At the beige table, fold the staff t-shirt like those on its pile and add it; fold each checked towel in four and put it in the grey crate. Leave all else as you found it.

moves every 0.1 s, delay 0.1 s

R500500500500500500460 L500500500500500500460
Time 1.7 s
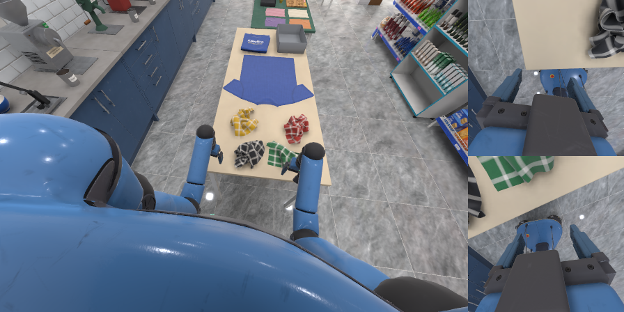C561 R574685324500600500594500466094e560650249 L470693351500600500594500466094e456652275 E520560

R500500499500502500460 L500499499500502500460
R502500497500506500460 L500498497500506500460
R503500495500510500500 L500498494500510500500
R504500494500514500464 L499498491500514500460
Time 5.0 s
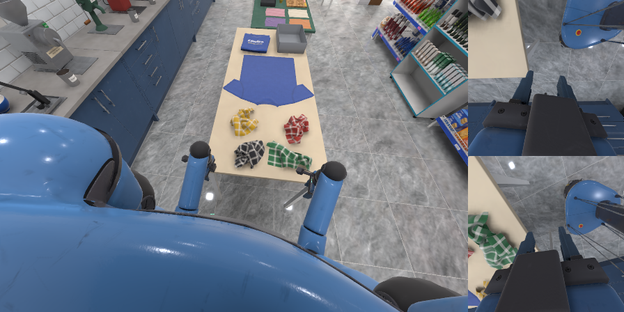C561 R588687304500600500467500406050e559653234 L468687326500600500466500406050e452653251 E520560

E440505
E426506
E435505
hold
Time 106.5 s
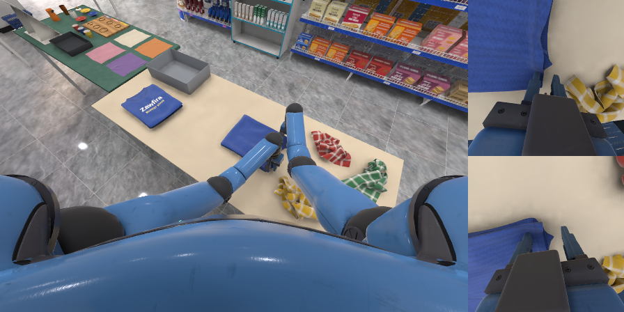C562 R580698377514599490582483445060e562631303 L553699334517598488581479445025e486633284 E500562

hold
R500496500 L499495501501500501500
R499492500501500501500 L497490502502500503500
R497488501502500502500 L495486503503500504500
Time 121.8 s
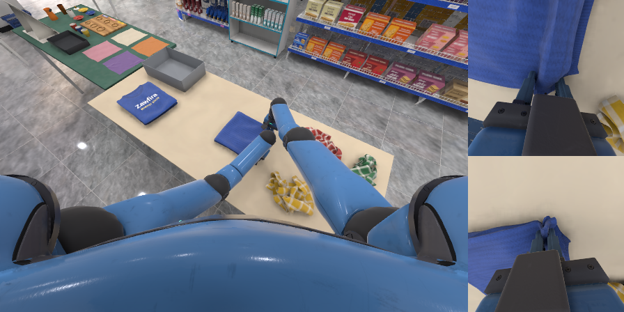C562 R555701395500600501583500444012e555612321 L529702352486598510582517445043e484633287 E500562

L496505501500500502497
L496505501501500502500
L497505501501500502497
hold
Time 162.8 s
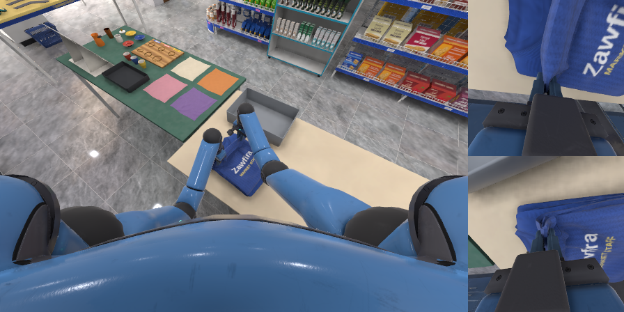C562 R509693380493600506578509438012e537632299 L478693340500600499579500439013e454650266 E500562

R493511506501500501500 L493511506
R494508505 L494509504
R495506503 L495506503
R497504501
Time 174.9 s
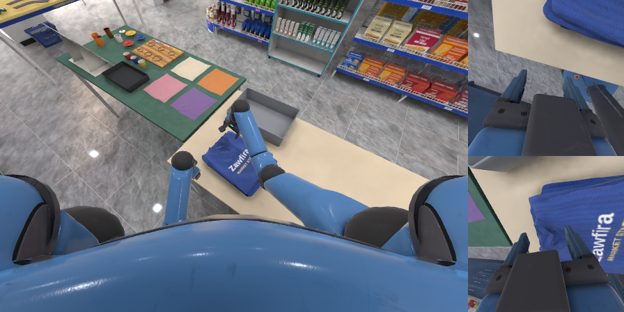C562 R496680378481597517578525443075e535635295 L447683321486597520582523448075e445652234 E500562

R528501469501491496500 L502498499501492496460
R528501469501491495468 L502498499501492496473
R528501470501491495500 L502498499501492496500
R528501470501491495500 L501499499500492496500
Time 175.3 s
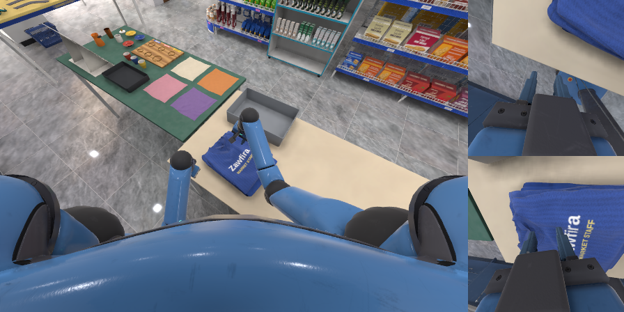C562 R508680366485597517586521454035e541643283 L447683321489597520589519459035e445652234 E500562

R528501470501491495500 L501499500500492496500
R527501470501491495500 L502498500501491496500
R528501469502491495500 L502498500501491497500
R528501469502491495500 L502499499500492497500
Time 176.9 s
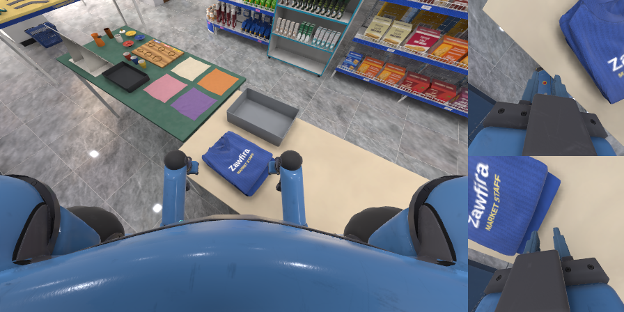C562 R549681321500598521600500500030e555652234 L450681320499598520600500501030e446652234 E500562

hold
B498498497
B495493490
R501500499 B491487483
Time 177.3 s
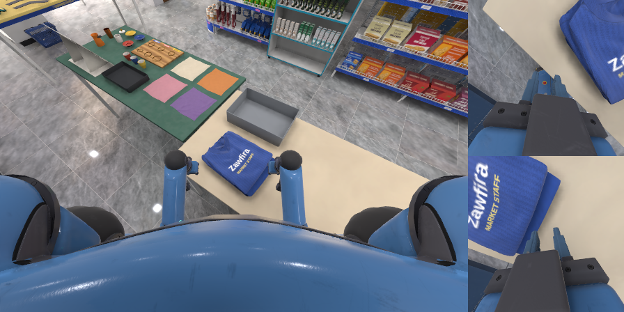C563 R549681321500598521600500500030e556652234 L450681320499598520600500501030e446652234 E500562

B488481477
B484477471
B480473466
B478469461
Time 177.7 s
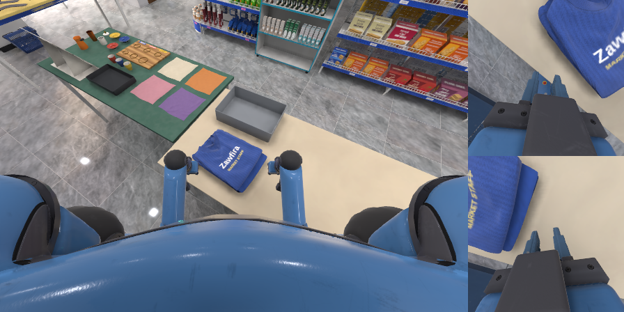C563 R549681321500598521600500500030e556652234 L450681320500598520600500501030e446652234 E500562

B476466456
B473464453
B471462451
B471461449
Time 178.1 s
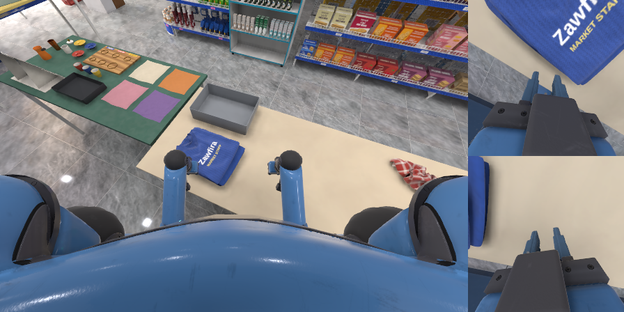C563 R549681321500598521600500500030e556652234 L450681320499598520600500501030e446652234 E500562

L500499499 B471460448
B471460448
B472461449
B473463452
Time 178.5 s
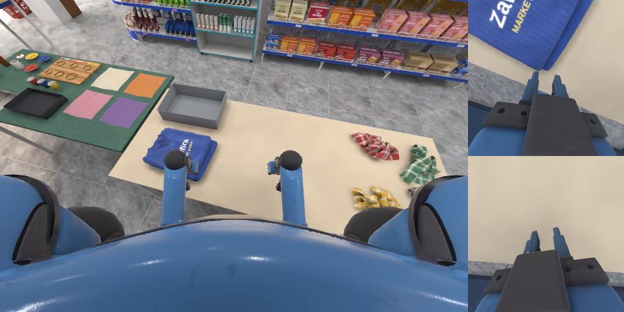C562 R549681321500598521600500500030e555652234 L449681320499598520600501501030e446652234 E500562

B474466455
B476468458
B480471463
B483475469
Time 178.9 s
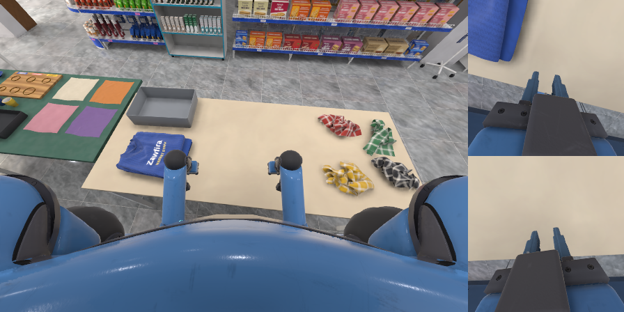C562 R549681321500598521600500500030e555652234 L449681320499598520600501501030e446652234 E500562

B486480474
B489485480
B493490487
B497495494
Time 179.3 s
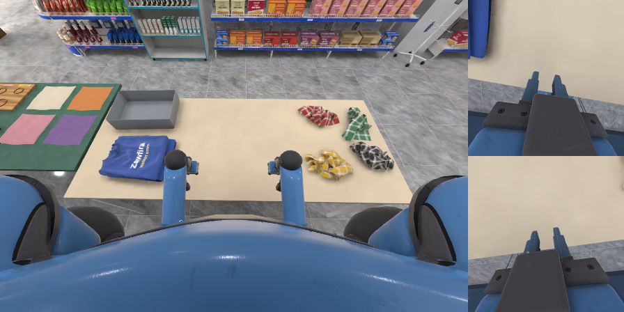C562 R549681321499598521600501500030e554652234 L449681321499598520600501501030e445652234 E500562

B500497498
B500495500
B499490501
B499484500
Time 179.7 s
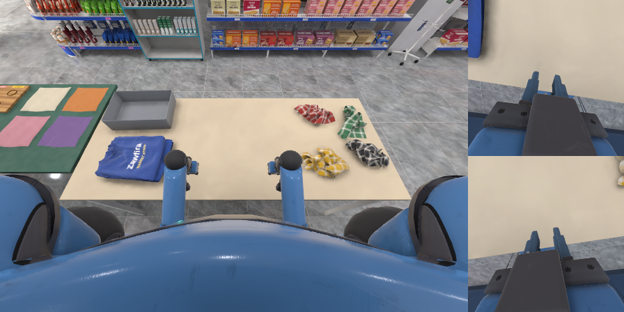C562 R550681321500598521600500500030e556652234 L450681320500598520600500501030e447652234 E500562

B499478500
B498474500
B497470500
B497466499
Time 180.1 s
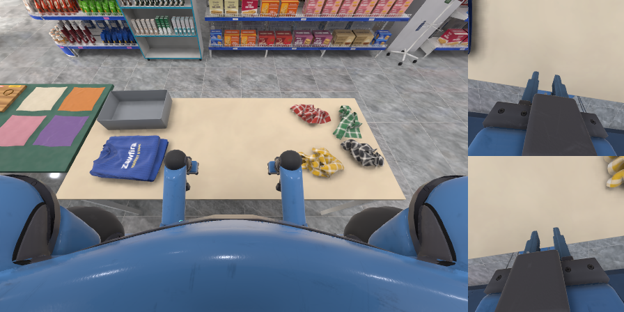C562 R549681321500598521600500500030e555652234 L449681321499598520600500501030e446652234 E500562

B498462499
B498458500
B497454500
B496452499
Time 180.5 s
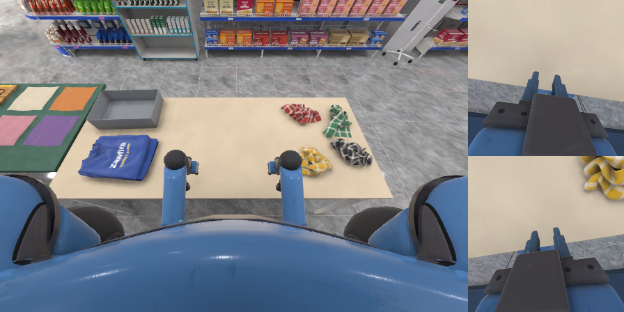C562 R550681321500598521600500500030e556652234 L450681320500598520600500501030e447652234 E500562

B496449499
B496447500
B496445500
B496444499
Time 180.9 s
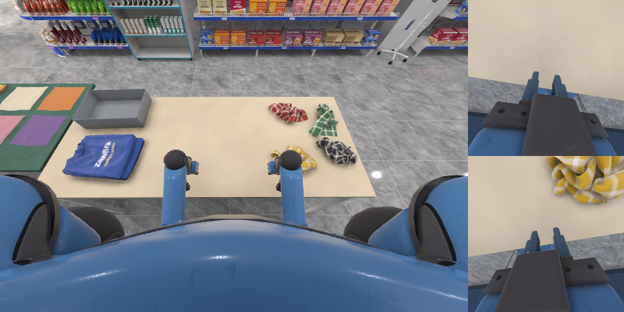C562 R549681321500598521600500500030e555652234 L449681321499598520600500501030e446652234 E500562

B496443499
B496443499
B496443499
B496444499
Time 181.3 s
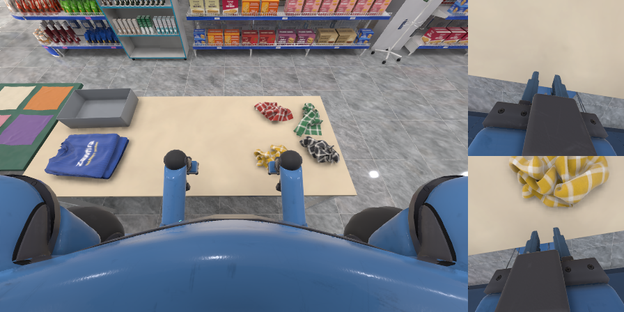C562 R549681321500598521600500500030e555652234 L449681320499598520600501501030e446652234 E500562

B496445500
B496446500
B496449499
B497451499
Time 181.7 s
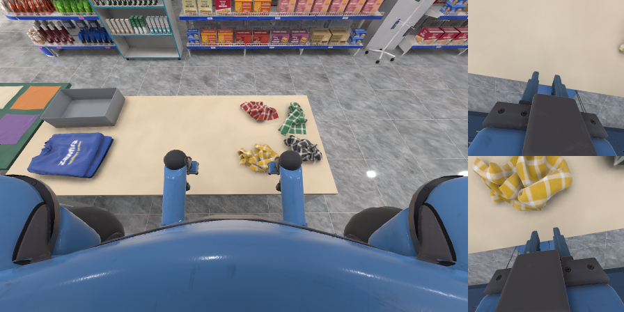C562 R549681321500598521600500500030e555652234 L449681320499598520600501501030e446652234 E500562

B497454500
B497457500
B497460499
B498464499
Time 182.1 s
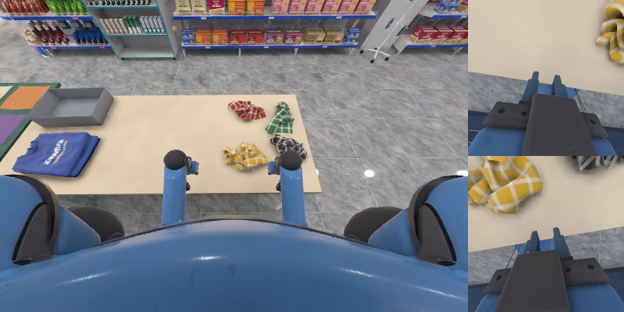C562 R549681321500598521600500500030e555652234 L449681320499598520600501501030e445652234 E500562

B498469500
B498473500
B498477500
B499482500
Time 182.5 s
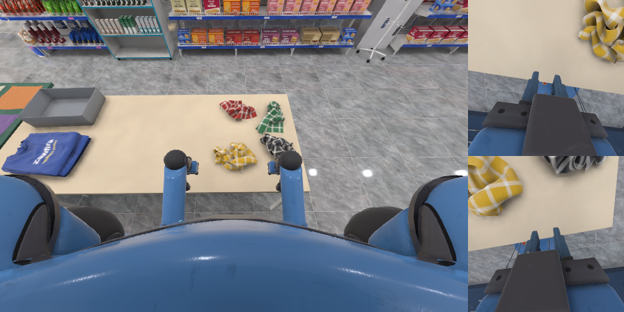C562 R549681321500598521600500500030e555652234 L449681320499598520600501501030e445652234 E500562

B499487500
B499493499
hold
hold
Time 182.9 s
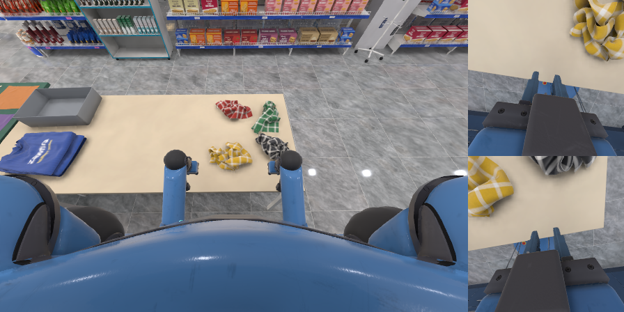C562 R549681321500598521600501500030e554652234 L449681320499598520600501501030e445652234 E500562

hold
hold
hold
hold
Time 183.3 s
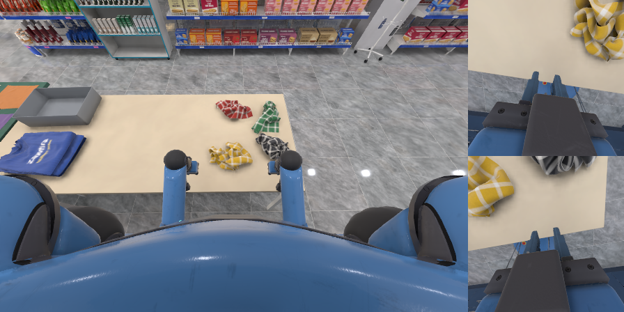C562 R549681321500598521600500500030e556652234 L450681320500598520600500501030e447652234 E500562

B500498500
B498494500
B496489500
B495483500
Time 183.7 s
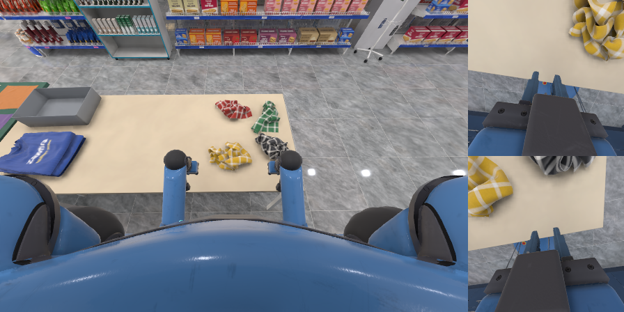C563 R549681321500598521600500500030e556652234 L450681320500598520600500501030e447652234 E500562

B494477500
B492472501
B490468501
B489464500
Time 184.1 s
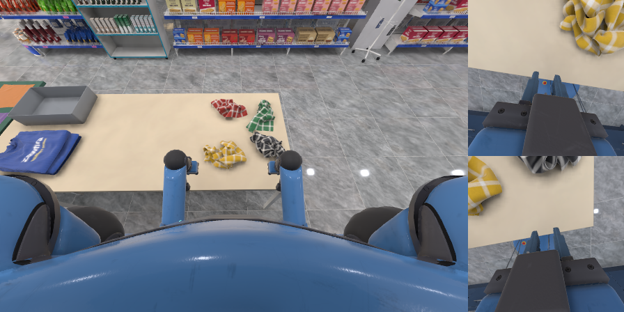C562 R549681321500598521600500500030e556652234 L450681320500598520600500501030e446652234 E500562

B488460500
B487457501
B486454501
B485452500
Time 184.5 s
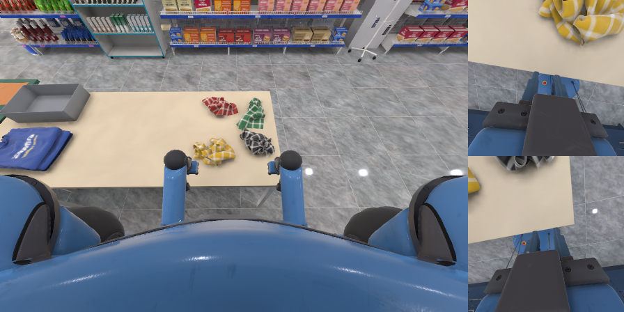C562 R549681321500598521600500500030e556652234 L450681320500598520600500501030e447652234 E500562

B485451500
B485450500
B485450501
B486451501
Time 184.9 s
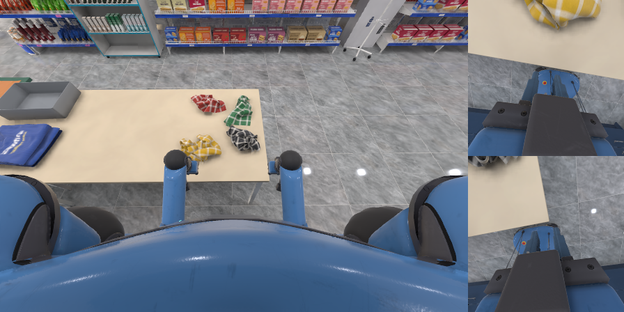C562 R549681321500598521600500500030e555652234 L449681321499598520600501501030e446652234 E500562

B486453500
B486455500
B487457501
B488460501
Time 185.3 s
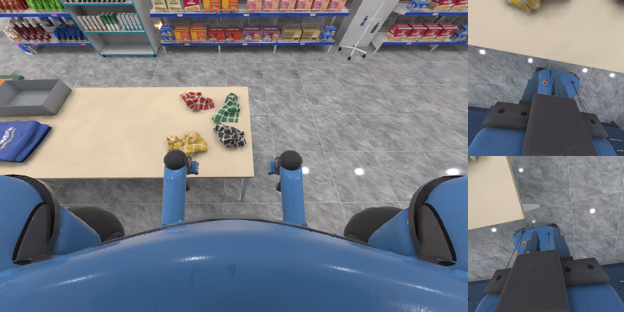C562 R549681321500598521600500500030e555652234 L449681320499598520600501501030e446652234 E500562

B489464500
B491469500
B492473500
B493478500
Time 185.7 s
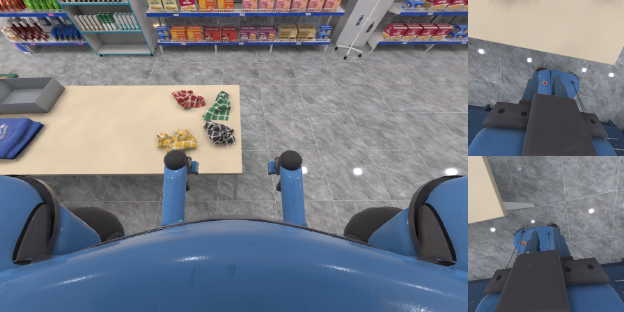C562 R549681321500598521600500500030e554652234 L449681321499598520600501501030e445652235 E500562

B495484500
B497490500
B499495500
B500497502
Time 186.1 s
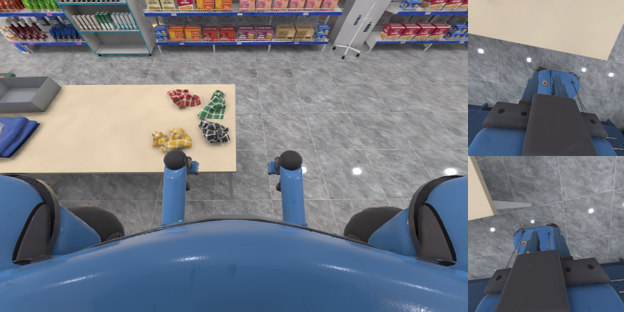C562 R549681321500598521600501500030e554652234 L449681321499598520600501501030e445652234 E500562

B500495507
B500490513
B501485519
B501480526
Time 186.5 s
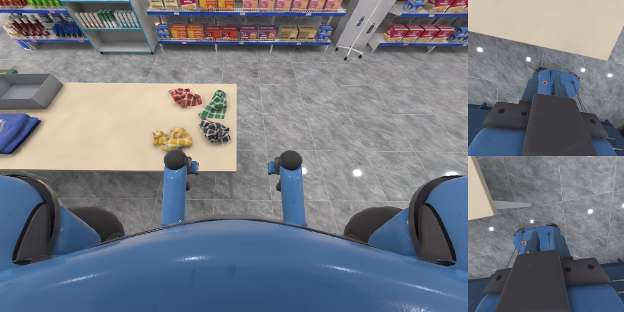C563 R550681321500598521600500500030e556652234 L450681320500598520600500501030e447652234 E500562

B502475531
B502471537
B502468543
B503464548
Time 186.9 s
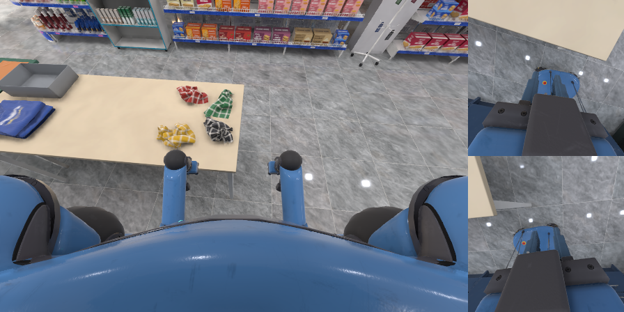C562 R549681321500598521600500500030e555652234 L449681321499598520600500501030e446652234 E500562

B504460552
B504456557
B504453562
B505450566
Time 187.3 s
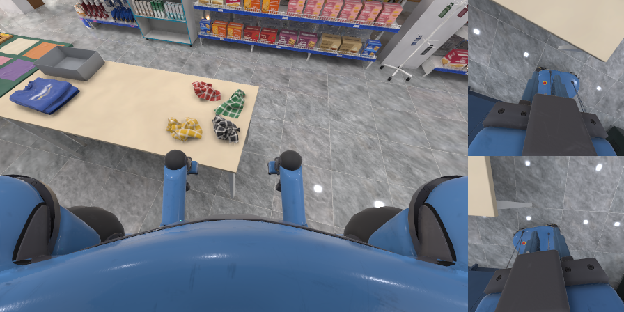C562 R549681321500598521600500500030e556652234 L450681321500598520600500501030e447652234 E500562

B505448568
B505445572
B506443575
B506442577
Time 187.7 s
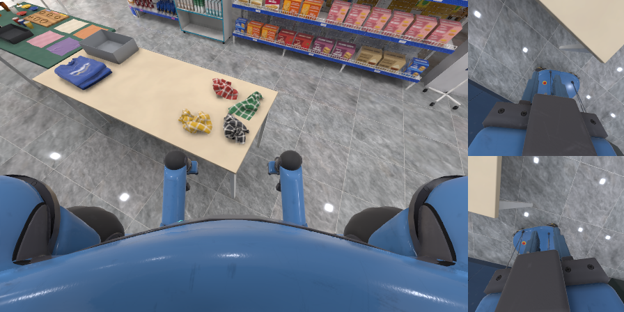C562 R549681321500598521600500500030e555652234 L450681321500598520600500501030e446652234 E500562

B506440578
B507439579
B507439580
B507439581
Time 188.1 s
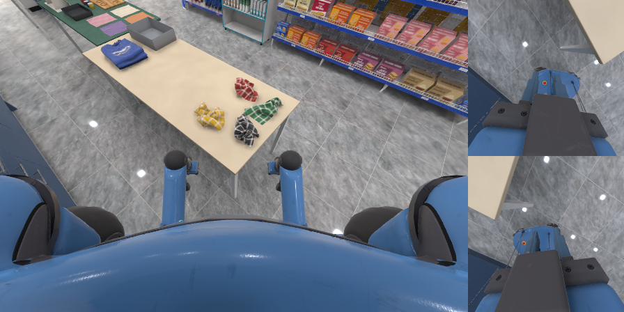C562 R549681321500598521600500500030e555652235 L449681321499598521600500501030e446652235 E500562

B507439581
B507439580
B506440578
B506441576
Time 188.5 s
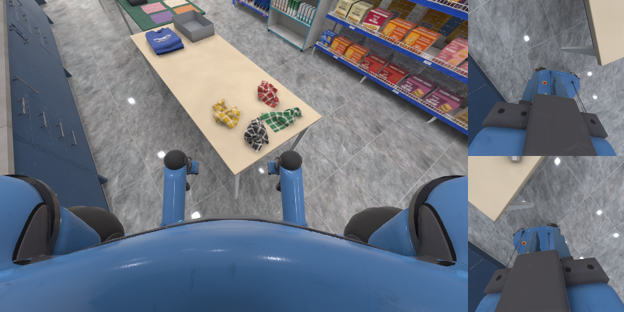C562 R549681321500598521600500500030e555652234 L449681321499598520600500501030e446652234 E500562

B506444574
B505446572
B505448569
B505450565
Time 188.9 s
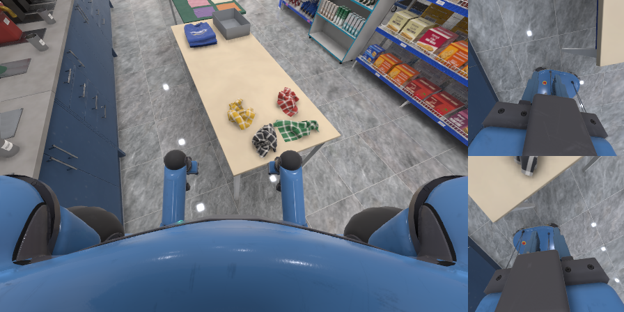C562 R549681321500598521600500500030e555652234 L449681321499598520600501501030e446652234 E500562

B504453561
B503457557
B503460553
B503463548
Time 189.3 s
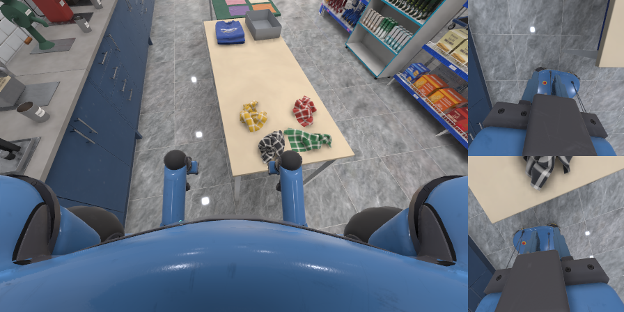C562 R549681321500598521600500500030e555652234 L449681320499598520600501501030e445652234 E500562

B502468542
B502472536
B502476531
B501481526
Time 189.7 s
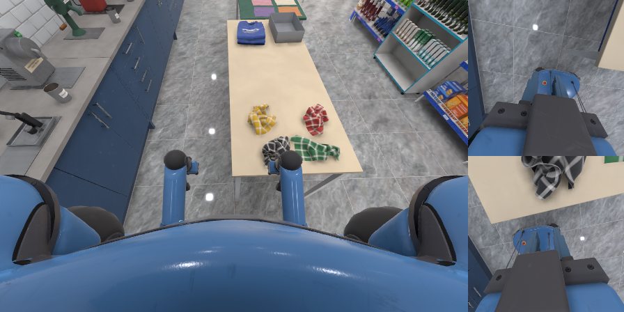C562 R549681321500598521600500500030e555652234 L449681320499598520600501501030e446652234 E500562

B500486519
B500490513
B501495507
B501496502
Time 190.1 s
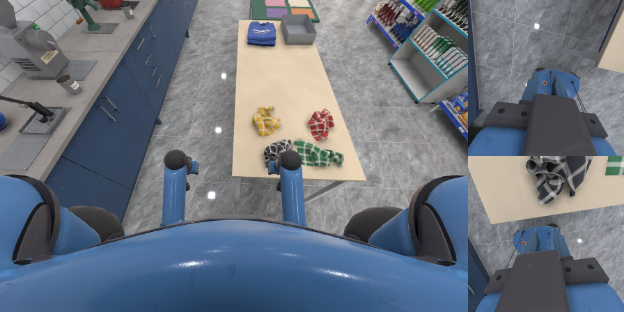C562 R549681321500598521600500500030e555652234 L449681320499598520600501501030e446652234 E500562

B502490499
B504480499
B506469500
B507460500
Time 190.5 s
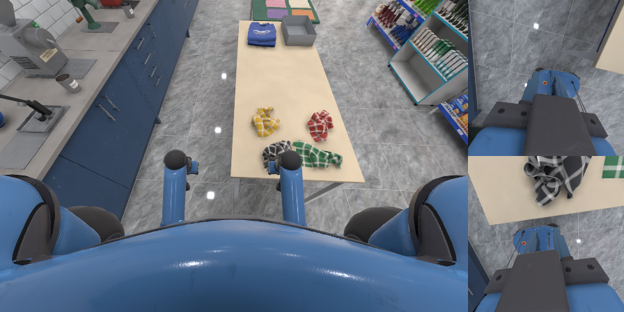C562 R550681321500598521600500500030e558652234 L451681321500598520600500501030e448652234 E500562

B509452499
B511446499
B512441500
B512439500
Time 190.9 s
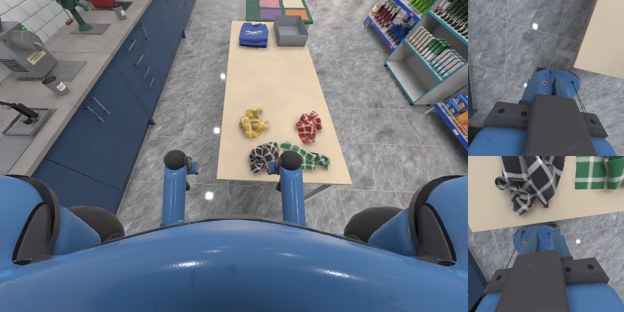C562 R549681321500598521600500500030e555652234 L449681321499598520600500501030e446652234 E500562

B512439499
B511440499
B511443500
B510448500
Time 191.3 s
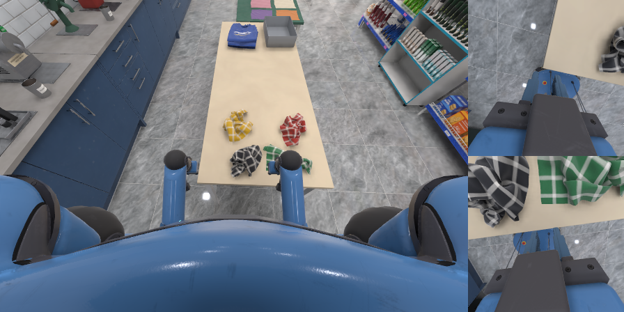C563 R549681321500598521600500500030e555652234 L449681320499598520600501501030e446652234 E500562

B509455499
B507464499
B505473500
B503483500
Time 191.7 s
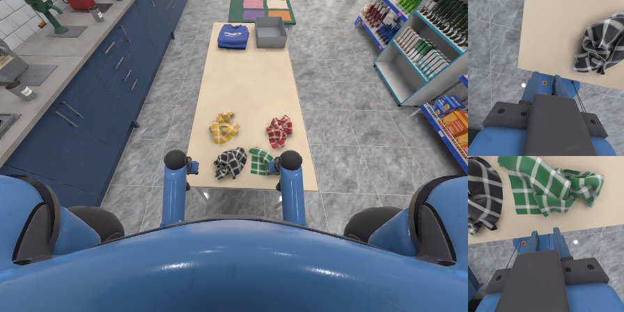C563 R549681321499598521600501500030e554652234 L449681320499598520600501501030e445652234 E500562

hold
hold
hold
hold
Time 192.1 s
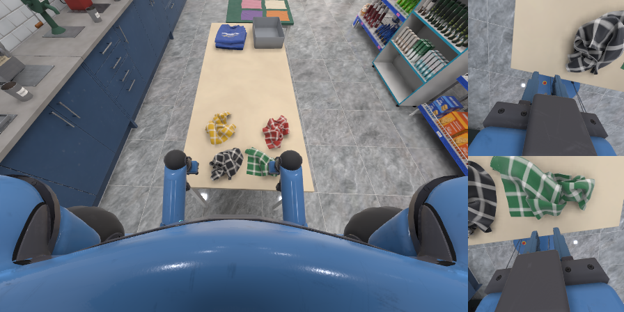C562 R549681321500598521600501500030e554652234 L449681320499598520600501501030e445652234 E500562

hold
hold
hold
hold
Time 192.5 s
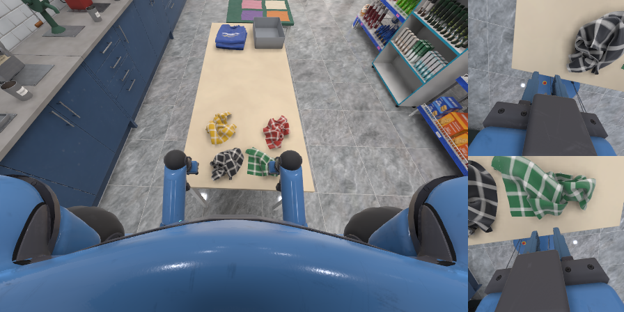C562 R549681321500598521600500500030e555652234 L449681320499598520600501501030e446652234 E500562

hold
L501502500499503500510
L505504500499507501500
L509506501498511501500
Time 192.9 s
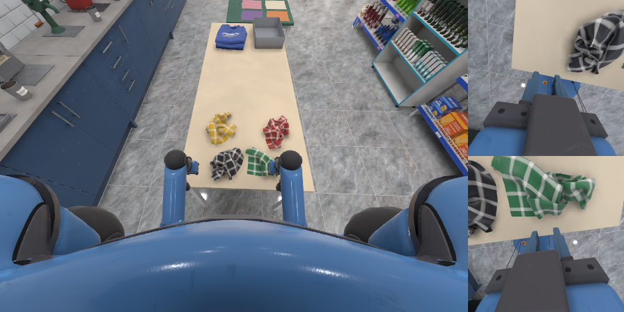C562 R549681321500598521600500500030e555652234 L450681321500598520600500499030e446652235 E500562

L510507501498514501500
L510508501498516502500
L510508501497516502500
L510508501497515501500
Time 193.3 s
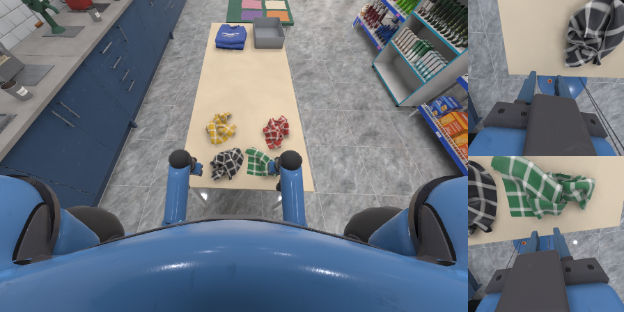C562 R549681321500598521600500500030e555652234 L454684321501599517598503478040e445652236 E500562

L511508501497515501500
L511508501497516501500
L510508501498516501500
L510508501498515501500
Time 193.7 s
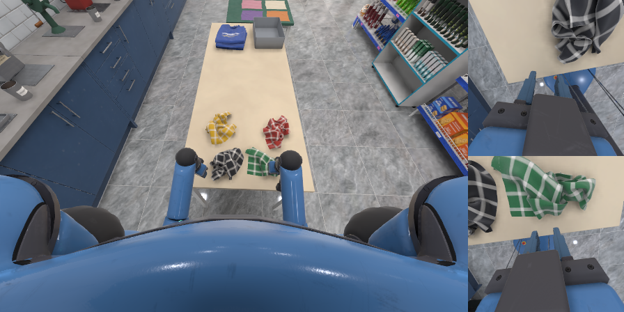C562 R549681321500598521600500500030e555652234 L458688321502599511590503456040e446653239 E500562

L510508500497515502500
L510508500497515502500
L510508501498515501500
L510508501498516501500
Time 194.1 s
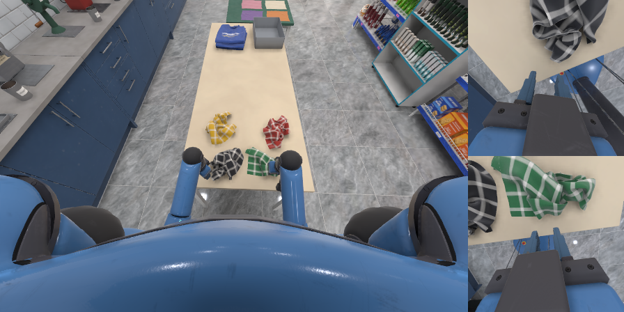C562 R549681321500598521600500500030e555652234 L463692322502600507576503435040e446653242 E500562

L510508501497516501500
L510508501497515501500
L510508501498514501500
L508506501498512501500
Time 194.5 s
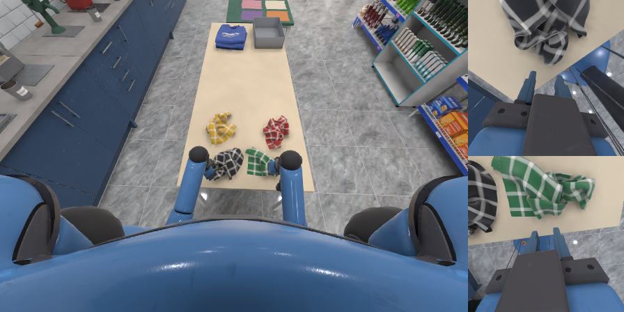C562 R549681321500598521600500500030e555652234 L468696322502600502558501419040e447653245 E500562

L505504500499509501500
L503502500
L501501500500501500500
hold
